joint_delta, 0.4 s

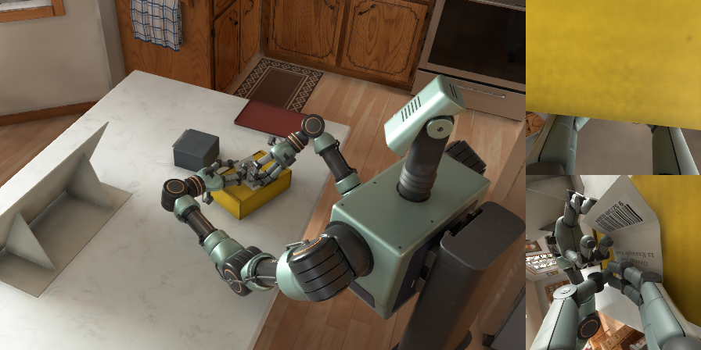R joints 24 -6 100 50 -101 124, 545 -19 1011, 16 81 -56, -10 -55 -83, 0, tips 0 -9 143, 12 -1 145, -12 -2 144. L joints 38 -2 60 83 -90 -169, 608 -12 1025, 0 -99 -10, 100 0 -5, 19, tips 0 19 146, 12 -17 147, -12 -16 146. Torso joints 721. Base. Camera -290 760 2073, 53 -52 -67, -67 -74 4

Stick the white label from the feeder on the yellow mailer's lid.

R495500496500504497500t500501500i500503501m500506502 L505500491501502480499t500499500i500500500m500500500 B500500500
